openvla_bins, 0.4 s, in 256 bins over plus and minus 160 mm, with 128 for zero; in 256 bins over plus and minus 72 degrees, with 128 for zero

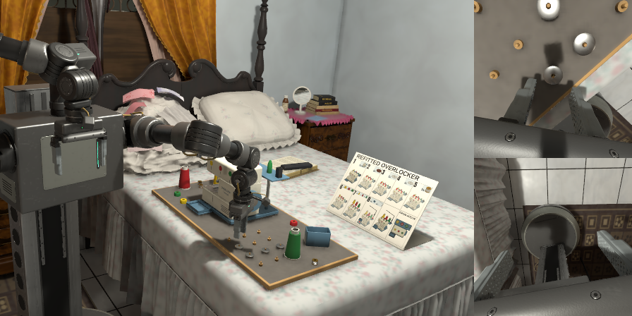R -405 19 1200, -7 95 30, -69 18 -70, 110. L 11 267 1670, -7 95 30, -43 24 -87, 44. Base. Camera 1529, 7 -95 -30

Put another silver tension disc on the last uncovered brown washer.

128 128 128 128 128 128 255 128 129 128 128 128 128 101 128 128 128
